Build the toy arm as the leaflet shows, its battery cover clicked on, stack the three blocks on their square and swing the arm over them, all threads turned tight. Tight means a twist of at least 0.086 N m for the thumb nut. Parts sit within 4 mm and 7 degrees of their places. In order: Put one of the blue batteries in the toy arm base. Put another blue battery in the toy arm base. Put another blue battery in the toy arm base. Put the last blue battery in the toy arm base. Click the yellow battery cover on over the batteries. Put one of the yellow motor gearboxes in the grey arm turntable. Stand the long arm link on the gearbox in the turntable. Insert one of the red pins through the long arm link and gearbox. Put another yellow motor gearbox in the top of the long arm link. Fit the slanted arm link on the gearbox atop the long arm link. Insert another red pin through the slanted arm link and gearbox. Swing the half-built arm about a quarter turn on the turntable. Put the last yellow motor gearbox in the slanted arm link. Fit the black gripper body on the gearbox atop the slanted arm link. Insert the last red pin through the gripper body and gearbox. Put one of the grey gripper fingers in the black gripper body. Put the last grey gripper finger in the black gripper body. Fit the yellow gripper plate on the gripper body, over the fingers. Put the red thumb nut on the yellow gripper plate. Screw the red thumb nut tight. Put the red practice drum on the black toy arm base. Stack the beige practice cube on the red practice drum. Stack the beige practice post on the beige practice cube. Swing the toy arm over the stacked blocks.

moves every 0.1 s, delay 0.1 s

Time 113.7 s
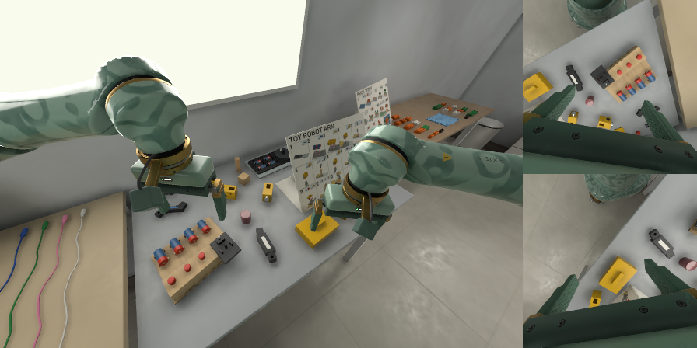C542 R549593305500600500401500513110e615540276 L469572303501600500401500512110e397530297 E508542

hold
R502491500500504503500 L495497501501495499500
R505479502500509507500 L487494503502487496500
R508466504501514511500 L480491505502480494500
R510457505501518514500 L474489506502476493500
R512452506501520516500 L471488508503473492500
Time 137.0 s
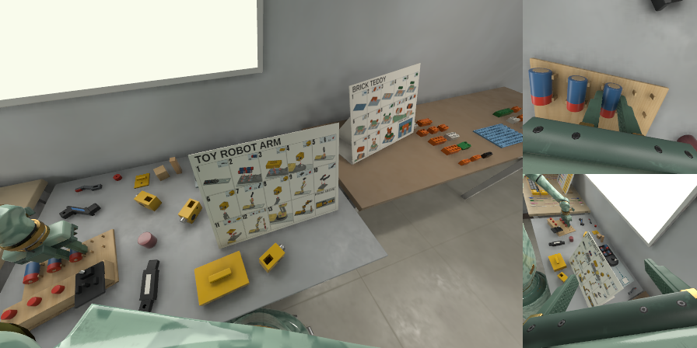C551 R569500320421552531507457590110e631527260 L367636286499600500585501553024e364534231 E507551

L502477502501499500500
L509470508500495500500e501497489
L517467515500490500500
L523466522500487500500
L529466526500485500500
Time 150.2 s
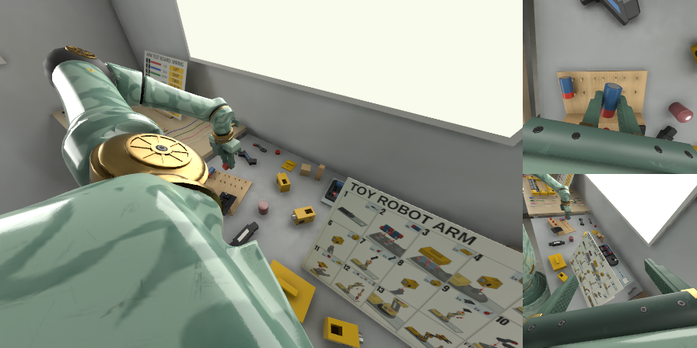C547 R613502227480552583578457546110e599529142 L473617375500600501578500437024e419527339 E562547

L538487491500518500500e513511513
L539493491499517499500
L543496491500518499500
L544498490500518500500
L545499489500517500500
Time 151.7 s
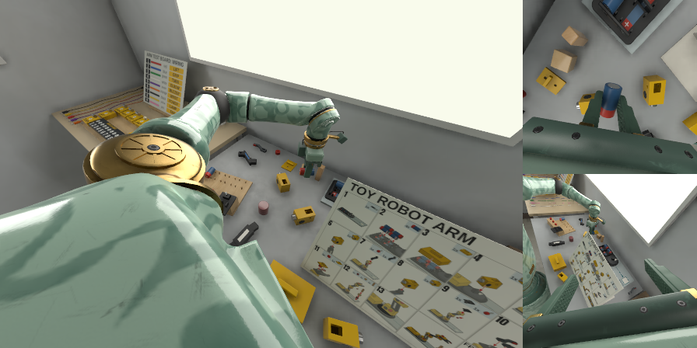C547 R614502227480553583578457546110e599529141 L545612359501600500487500401024e470551359 E562547

L540507491500518499500
L542511490500517499500
L541516490500517500500
L539520491500517499500
L531520493501514499500
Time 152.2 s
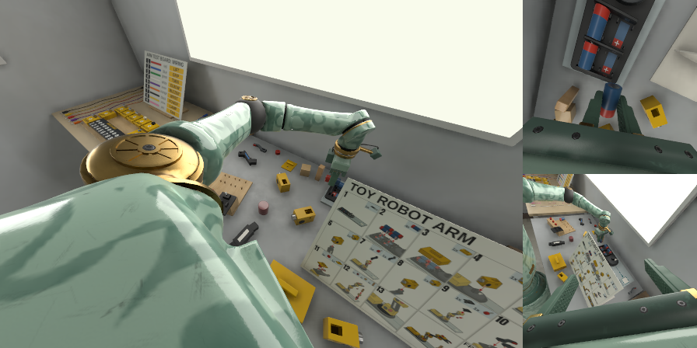C547 R614503227480553583578457546110e599529141 L568618354500600499455499411024e494555355 E562547

L522515495501510499500
L513509497500506499500
hold
hold
hold
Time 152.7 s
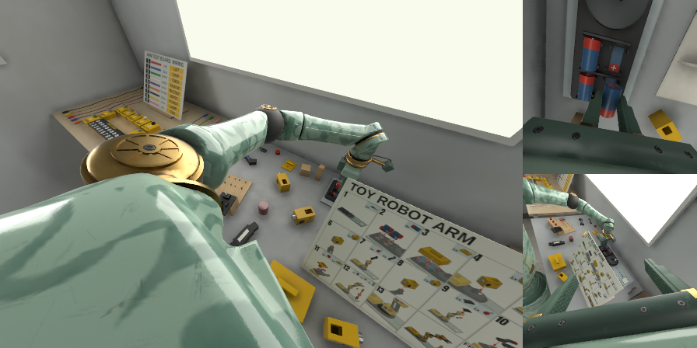C547 R614502227480552583578457546110e599529141 L577624352501600499443500418024e505558350 E562547

hold
L499508501501500500500
L499516501
L499515500
L500511500
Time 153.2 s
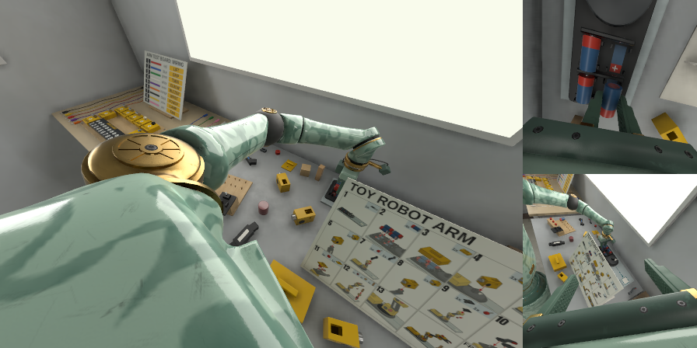C547 R614503227480552583578457546110e599529141 L577628352501600500443500418024e505560349 E562547

L500509500501500500500
L499509499
L499509499500500500500
L500508500
L500504500
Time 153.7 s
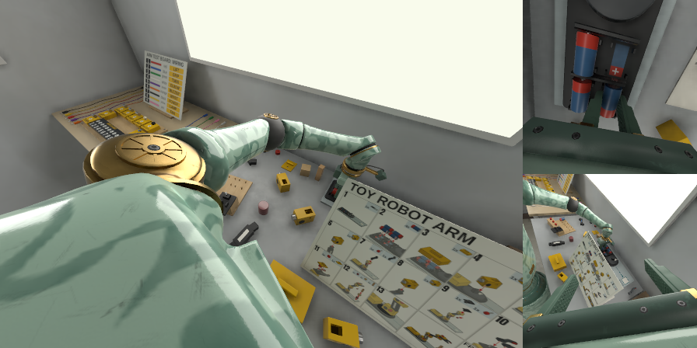C547 R614502227480552583578457546110e599529141 L577634352500600500443501418024e506563348 E562547

hold
hold
L499503500500500500510
L499503500500500500508
hold
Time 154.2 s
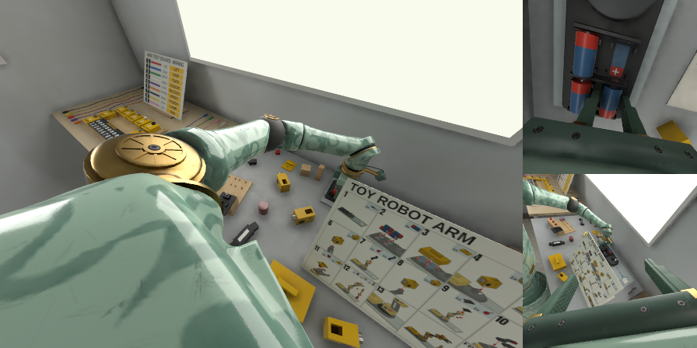C547 R614503227480552583578457546110e599529142 L577635352500600501443501418034e506563348 E562547

hold
hold
hold
hold
L500486500
L498474500
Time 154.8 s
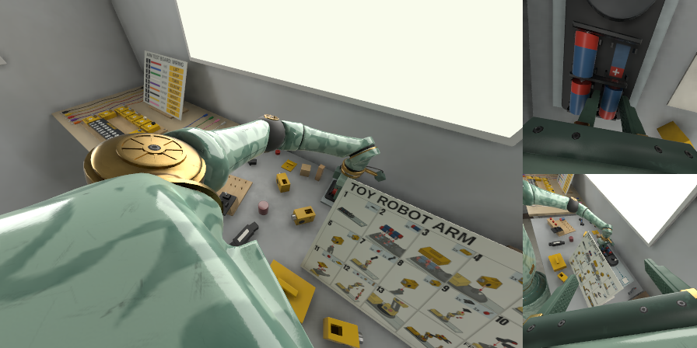C547 R614502227480552583578457546110e599529141 L577635352500600500443501418032e506563347 E562547

L490473502500496500500
L480479504500492500500
L468487507500488500500
L457495508499484500500
L453499509499482501500
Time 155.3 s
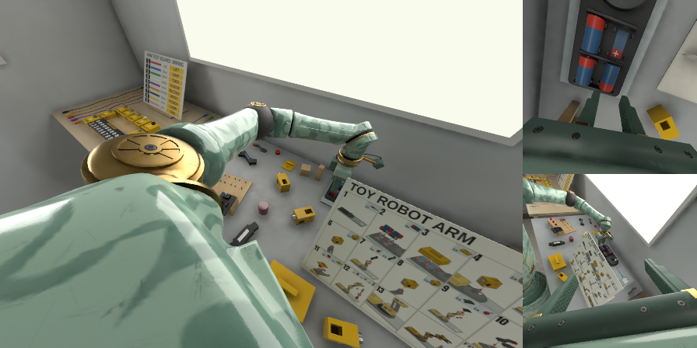C547 R614503227480552583578457546110e599529141 L568624354501600501453501412032e496557354 E562547

L453499509500482501500
L453498509500482500500
L452499510499482500500
L452499510499482501500
L453499509500482501500
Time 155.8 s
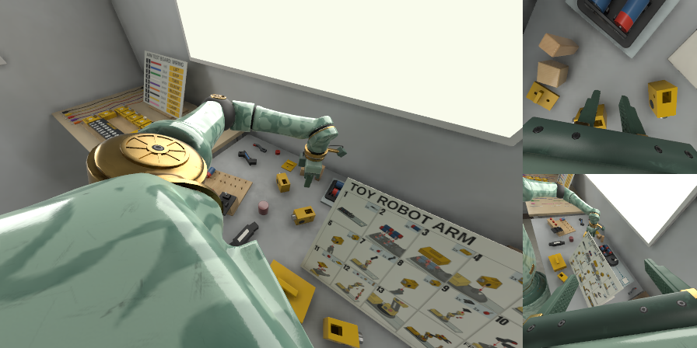C547 R614502227480552583578457546110e599529141 L543623359501600501485501401032e471555359 E562547

L453498509500482500500
L453498509500482500500
L453498509500482501500
L453498509499482501500
L453498509499482500500
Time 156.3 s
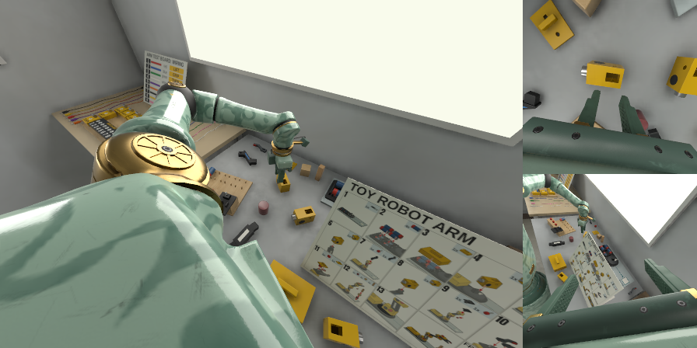C547 R614502227480552583578457546110e599529141 L517622364501600501520501402032e448546356 E562547

L453498509500482500500
L453498510500482500500
L454498510500483500500
L454498509500483500500e474480482
L453498509500482500500e476483481
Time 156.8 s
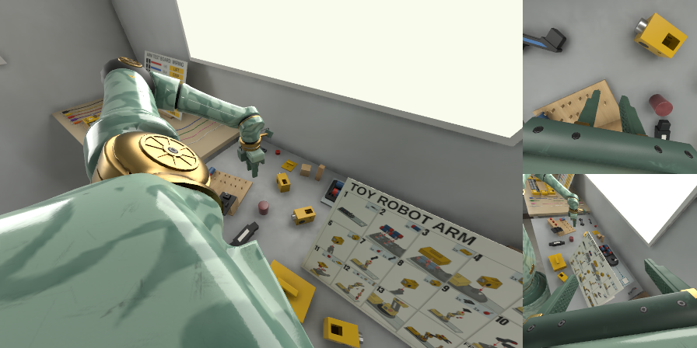C547 R614502227480552583578457546110e599529141 L491621369501600501552500414032e430532349 E562547

L453498509500482500500e479484481
L453498509499482501500
L453498510500482501500
L454499509500482500500
L456499509500483500500
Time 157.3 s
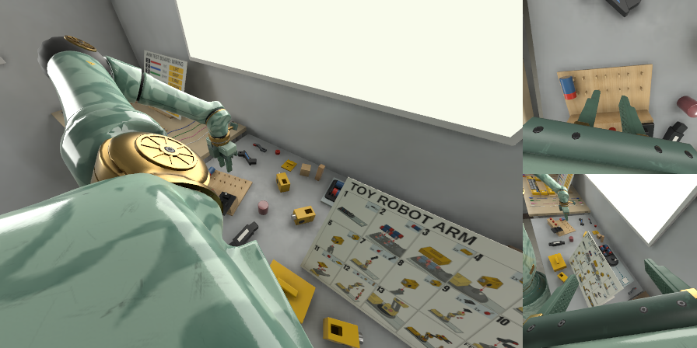C547 R613502227480552583578457546110e599529142 L465620374500600501578500437032e419523338 E562547

L458498509500484500500
L467498506500488500500e490498489
L477499504500492501500e493500492
L487499502500495501500
hold
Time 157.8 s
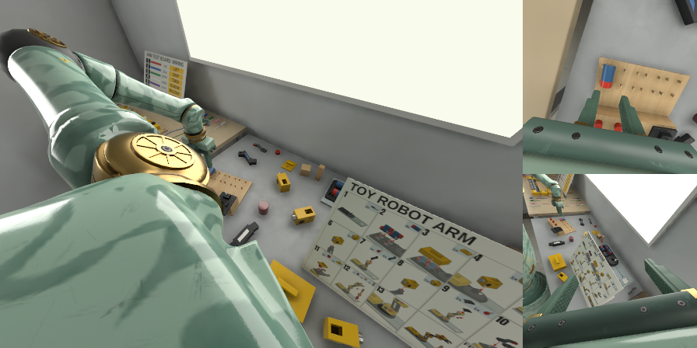C547 R613502227480552583578457546110e599529142 L446620378501600501592500460032e413520331 E562547

hold
hold
L502511503500501500506
L504522507
L504526509
